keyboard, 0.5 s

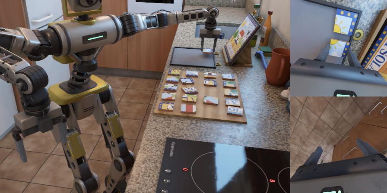R -275 512 655, 0 100 0, 72 0 69, 110. L 369 542 1612, 1 100 -1, 98 -1 -19, 55. Base. Camera 584, 1 47 88, 100 -1 0

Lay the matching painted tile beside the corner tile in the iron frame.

L> d2 f2 w12 q1 x6
